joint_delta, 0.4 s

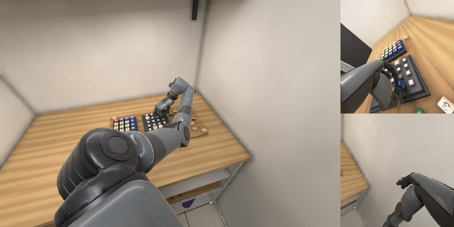R joints 95 68 -53 136 85 -98 89, 450 -55 408, 0 1 -100, 100 -1 0, 96, tips 17 -13 122, 29 106 123, 6 107 125, -18 107 121. L joints 49 14 58 48 -59 -115 124, 458 560 50, -2 0 -100, 98 -19 -2, 7, tips 17 -30 107, 25 -61 109, 6 -45 63, -14 -42 56. Torso joints 665. Base. Head 50 42. Camera 104 63 607, 48 57 -67, 76 -65 0

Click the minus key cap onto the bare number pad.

R499496496498496500501500 L516506547454470531526493t504484493i499517489m500501501r500500500 T502 B500500500
